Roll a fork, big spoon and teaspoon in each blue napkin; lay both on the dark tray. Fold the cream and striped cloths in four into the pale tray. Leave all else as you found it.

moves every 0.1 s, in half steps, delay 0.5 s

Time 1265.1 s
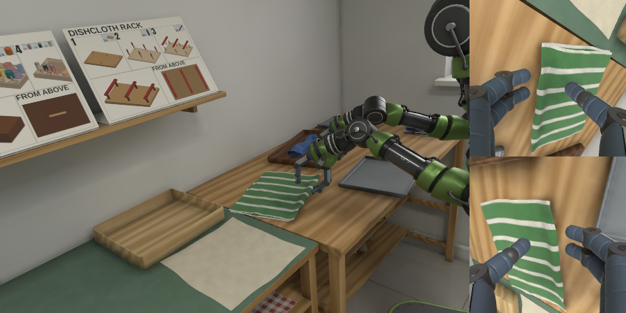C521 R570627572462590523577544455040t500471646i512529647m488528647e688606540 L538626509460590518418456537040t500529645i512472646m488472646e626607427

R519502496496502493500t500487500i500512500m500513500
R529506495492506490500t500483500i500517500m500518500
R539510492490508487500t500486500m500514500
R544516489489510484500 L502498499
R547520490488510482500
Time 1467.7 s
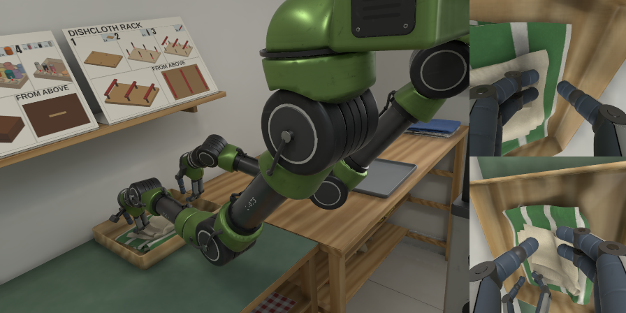C521 R440631525469591526569541440020t500480645i512518647m488518646e547608467 L395646511476588540425457551021t500519646i512482647m488482647e480605415

L516486505488498507500
L513490502
L507494501497500502500
hold
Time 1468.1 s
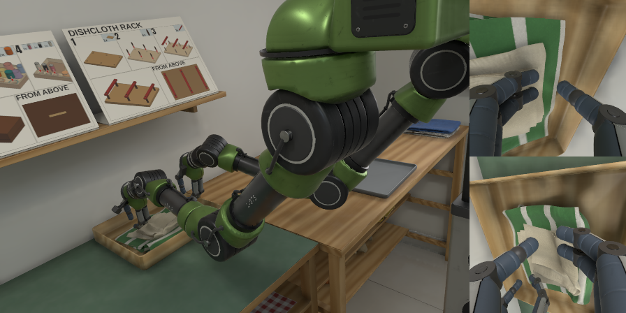C521 R440631525469591526569541440020t500480645i512518647m488518646e547608467 L397642512472590533427458554021t500519646i512482647m488482647e481604417

hold
hold
L504498500
L507500501
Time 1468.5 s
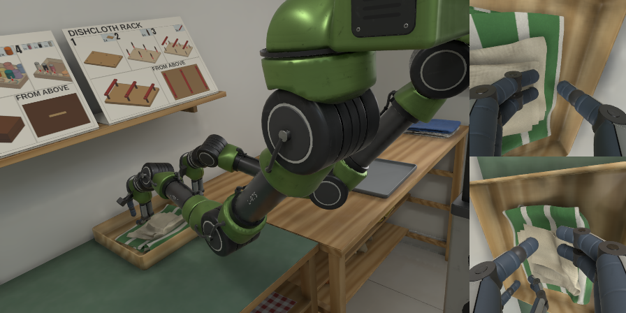C521 R440631525469591526569541440020t500480645i512518647m488518646e547608467 L399640513468591526428459556021t500519646i512482647m488482647e482603420

L511504503
L514506504
L515508506
L515510506
L513512507
L512512505
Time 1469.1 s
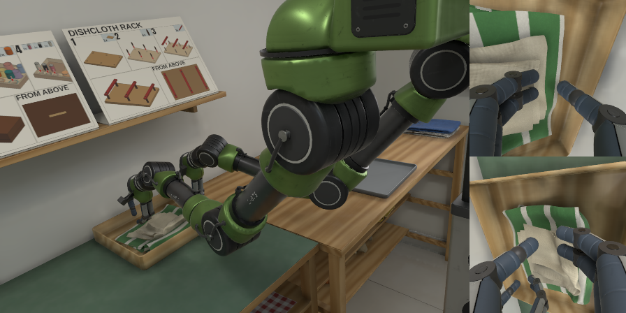C521 R440631525469591526569541440020t500480645i512518647m488518646e547608467 L400640513468591526428459556021t500519646i512482647m488482647e483603420

L508512502
L505514502
L504514500498502501500
L504516500
